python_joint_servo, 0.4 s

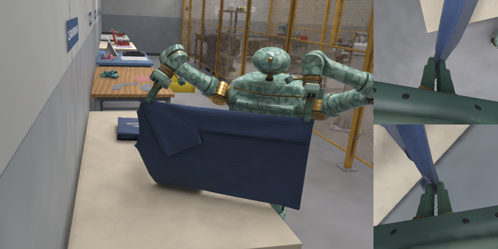R joints 145 46 -115 87 -131 115 -100, 585 -375 391, 39 -36 -85, 92 16 35, 7. L joints 135 47 -88 107 146 -127 25, 484 226 389, 35 5 -94, -92 -16 -35, 6. Torso joints 268. Base. Camera 1816 332 741, -87 -38 -30, -41 91 5
right.servo_j([2.524, 0.802, -2.001, 1.515, -2.283, 2.002, -1.748])
right.gripper.move(0.007)
left.servo_j([2.363, 0.821, -1.542, 1.869, 2.556, -2.209, 0.434])
left.gripper.move(0.006)
torso.move(0.268)
base.move(0.000, 0.000, 0.000)

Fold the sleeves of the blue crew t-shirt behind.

right.servo_j([2.626, 0.750, -1.970, 1.562, -2.312, 2.085, -1.618])
right.gripper.move(0.002)
left.servo_j([2.365, 0.863, -1.445, 1.739, 2.478, -2.268, 0.217])
left.gripper.move(0.003)
